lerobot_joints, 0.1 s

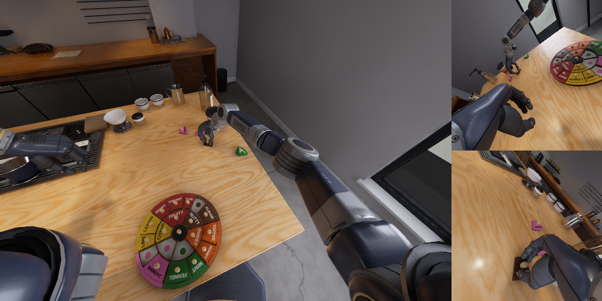R joints -11 74 -69 26 84 -51 -32, 649 118 975, 0 0 -100, 51 86 0, 21, tips 15 29 124, 23 65 126, 6 65 125, -10 40 66, -21 39 59. L joints 98 84 -70 84 117 -96 -65, 348 460 1151, 0 -1 -100, -54 84 0, 15, tips 15 -32 125, 24 -62 126, 6 -62 125, -9 -40 66, -21 -39 59. Torso joints 673. Base. Camera 112 5 1531, 65 2 -76, 3 -100 0
{"right_j1.pos": -10.7, "right_j2.pos": 74.2, "right_j3.pos": -69.3, "right_j4.pos": 25.5, "right_j5.pos": 83.6, "right_j6.pos": -51.3, "right_j7.pos": -32.4, "right_grip.pos": 22, "right_thumb_x.pos": 15.2, "right_thumb_y.pos": 28.9, "right_thumb_z.pos": 124.4, "right_index_x.pos": 23.4, "right_index_y.pos": 64.5, "right_index_z.pos": 125.6, "right_middle_x.pos": 6.3, "right_middle_y.pos": 64.8, "right_middle_z.pos": 125.3, "right_ring_x.pos": -9.6, "right_ring_y.pos": 40.3, "right_ring_z.pos": 65.8, "right_little_x.pos": -21.0, "right_little_y.pos": 39.3, "right_little_z.pos": 59.2, "left_j1.pos": 97.9, "left_j2.pos": 84.3, "left_j3.pos": -69.5, "left_j4.pos": 84.1, "left_j5.pos": 117.4, "left_j6.pos": -96.2, "left_j7.pos": -65.3, "left_grip.pos": 15, "left_thumb_x.pos": 15.4, "left_thumb_y.pos": -31.7, "left_thumb_z.pos": 124.5, "left_index_x.pos": 23.5, "left_index_y.pos": -61.6, "left_index_z.pos": 125.6, "left_middle_x.pos": 6.1, "left_middle_y.pos": -61.5, "left_middle_z.pos": 125.3, "left_ring_x.pos": -9.5, "left_ring_y.pos": -40.2, "left_ring_z.pos": 65.8, "left_little_x.pos": -21.3, "left_little_y.pos": -38.7, "left_little_z.pos": 59.4, "t1.pos": 672.9, "forward.pos": 0.0, "left.pos": 0.0, "turn_left.pos": 0.0}

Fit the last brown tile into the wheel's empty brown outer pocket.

{"right_j1.pos": -10.7, "right_j2.pos": 74.2, "right_j3.pos": -69.4, "right_j4.pos": 25.6, "right_j5.pos": 83.6, "right_j6.pos": -51.3, "right_j7.pos": -32.3, "right_grip.pos": 17, "right_thumb_x.pos": 15.2, "right_thumb_y.pos": 32.9, "right_thumb_z.pos": 124.4, "right_index_x.pos": 23.4, "right_index_y.pos": 59.5, "right_index_z.pos": 125.6, "right_middle_x.pos": 6.3, "right_middle_y.pos": 60.8, "right_middle_z.pos": 125.3, "right_ring_x.pos": -9.8, "right_ring_y.pos": 40.5, "right_ring_z.pos": 65.1, "right_little_x.pos": -21.0, "right_little_y.pos": 39.2, "right_little_z.pos": 58.8, "left_j1.pos": 97.9, "left_j2.pos": 84.3, "left_j3.pos": -69.5, "left_j4.pos": 84.1, "left_j5.pos": 117.4, "left_j6.pos": -96.2, "left_j7.pos": -65.3, "left_grip.pos": 15, "left_thumb_x.pos": 15.3, "left_thumb_y.pos": -31.7, "left_thumb_z.pos": 124.6, "left_index_x.pos": 24.0, "left_index_y.pos": -62.0, "left_index_z.pos": 125.6, "left_middle_x.pos": 6.0, "left_middle_y.pos": -61.2, "left_middle_z.pos": 125.3, "left_ring_x.pos": -9.5, "left_ring_y.pos": -40.2, "left_ring_z.pos": 65.8, "left_little_x.pos": -21.2, "left_little_y.pos": -38.7, "left_little_z.pos": 59.5, "t1.pos": 672.9, "forward.pos": -0.2, "left.pos": 0.0, "turn_left.pos": 0.0}
